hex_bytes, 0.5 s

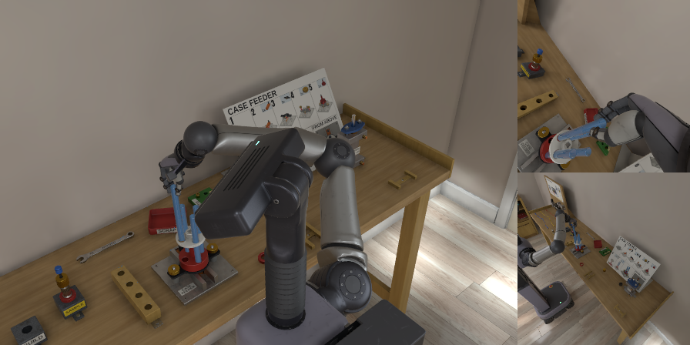R -219 782 988, -2 100 -2, -73 0 69, 9, tips 13 28 105, 20 50 106, 6 49 106, -9 35 49. Base. Camera 1079, -2 60 80, 100 3 0

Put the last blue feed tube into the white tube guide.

7FB80387E800800800FFF800800800800800800800800800800800800800800800
